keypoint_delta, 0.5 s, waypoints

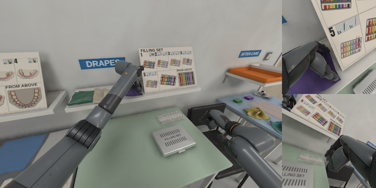R 344 412 426, -20 80 56, 3 -57 82, 0, tips 24 43 81, 23 47 124, 6 44 75, -13 40 67. L -8 327 634, 40 92 -1, 10 -6 -99, 60, tips 17 5 124, 28 -99 125, 6 -44 75, -13 -40 67. Base. Head 0 30. Camera 1453, 0 50 87, 100 0 0

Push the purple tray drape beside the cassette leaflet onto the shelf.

R500500500t500501500i500501500m500500500r500500501 L501502500501499494499500505t500504499i500493499m500500499r500500500 B500500500
